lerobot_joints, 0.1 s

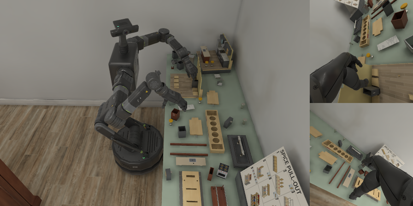R joints -44 88 91 107 92 -98 15, 336 -479 1221, 0 0 -100, 100 0 0, 96, tips 15 -12 123, 21 106 124, 4 106 125, -13 107 122, -28 104 102. L joints 84 45 -88 109 67 -54 8, 490 102 969, 18 12 -98, -53 85 1, 28, tips 15 -17 124, 15 -76 125, 7 -43 74, -10 -40 66, -21 -39 59. Torso joints 320. Base. Camera 305 -1383 2124, -6 72 -69, 100 5 -3
{"right_j1.pos": -44.4, "right_j2.pos": 87.7, "right_j3.pos": 90.9, "right_j4.pos": 107.2, "right_j5.pos": 92.2, "right_j6.pos": -97.8, "right_j7.pos": 15.2, "right_grip.pos": 100, "right_thumb_x.pos": 14.9, "right_thumb_y.pos": -12.0, "right_thumb_z.pos": 123.1, "right_index_x.pos": 21.1, "right_index_y.pos": 105.7, "right_index_z.pos": 124.2, "right_middle_x.pos": 3.9, "right_middle_y.pos": 106.3, "right_middle_z.pos": 125.3, "right_ring_x.pos": -12.5, "right_ring_y.pos": 106.7, "right_ring_z.pos": 121.6, "right_little_x.pos": -28.2, "right_little_y.pos": 104.4, "right_little_z.pos": 102.2, "left_j1.pos": 84.4, "left_j2.pos": 44.8, "left_j3.pos": -88.2, "left_j4.pos": 108.9, "left_j5.pos": 67.2, "left_j6.pos": -53.6, "left_j7.pos": 7.7, "left_grip.pos": 29, "left_thumb_x.pos": 15.3, "left_thumb_y.pos": -17.2, "left_thumb_z.pos": 124.3, "left_index_x.pos": 15.1, "left_index_y.pos": -76.0, "left_index_z.pos": 125.2, "left_middle_x.pos": 6.6, "left_middle_y.pos": -43.5, "left_middle_z.pos": 73.6, "left_ring_x.pos": -9.7, "left_ring_y.pos": -40.3, "left_ring_z.pos": 65.6, "left_little_x.pos": -21.0, "left_little_y.pos": -38.6, "left_little_z.pos": 59.5, "t1.pos": 320.5, "forward.pos": 0.0, "left.pos": 0.0, "turn_left.pos": 0.0}

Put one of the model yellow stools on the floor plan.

{"right_j1.pos": -44.3, "right_j2.pos": 87.8, "right_j3.pos": 91.0, "right_j4.pos": 107.1, "right_j5.pos": 92.3, "right_j6.pos": -97.9, "right_j7.pos": 15.2, "right_grip.pos": 100, "right_thumb_x.pos": 14.9, "right_thumb_y.pos": -12.0, "right_thumb_z.pos": 123.1, "right_index_x.pos": 21.1, "right_index_y.pos": 105.6, "right_index_z.pos": 124.3, "right_middle_x.pos": 3.9, "right_middle_y.pos": 106.3, "right_middle_z.pos": 125.3, "right_ring_x.pos": -12.6, "right_ring_y.pos": 106.7, "right_ring_z.pos": 121.6, "right_little_x.pos": -28.2, "right_little_y.pos": 104.3, "right_little_z.pos": 102.2, "left_j1.pos": 85.3, "left_j2.pos": 37.2, "left_j3.pos": -88.2, "left_j4.pos": 108.0, "left_j5.pos": 58.0, "left_j6.pos": -62.4, "left_j7.pos": 33.6, "left_grip.pos": 29, "left_thumb_x.pos": 15.4, "left_thumb_y.pos": -17.1, "left_thumb_z.pos": 124.3, "left_index_x.pos": 15.2, "left_index_y.pos": -75.8, "left_index_z.pos": 125.2, "left_middle_x.pos": 6.7, "left_middle_y.pos": -43.5, "left_middle_z.pos": 73.1, "left_ring_x.pos": -9.8, "left_ring_y.pos": -40.0, "left_ring_z.pos": 65.6, "left_little_x.pos": -20.6, "left_little_y.pos": -38.7, "left_little_z.pos": 59.5, "t1.pos": 319.8, "forward.pos": 0.0, "left.pos": 0.0, "turn_left.pos": 0.0}
